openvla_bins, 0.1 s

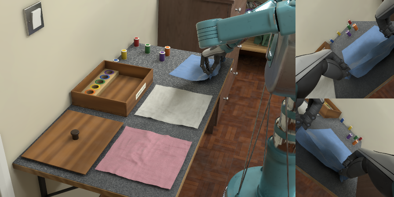R 342 -190 1840, 0 85 53, -93 -19 31, 0, tips 16 41 125, 21 54 124, 5 49 126. L 268 -119 1689, -1 85 53, 93 20 -30, 0, tips 14 -42 124, 23 -51 126, 5 -49 125. Base. Camera 845, 1 -85 -53

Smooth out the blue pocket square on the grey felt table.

127 124 127 128 128 128 0 128 128 128 128 128 128 128 128 128 126 124 127 128 128 128 1 128 128 128 128 128 128 128 128 128 128 128 128
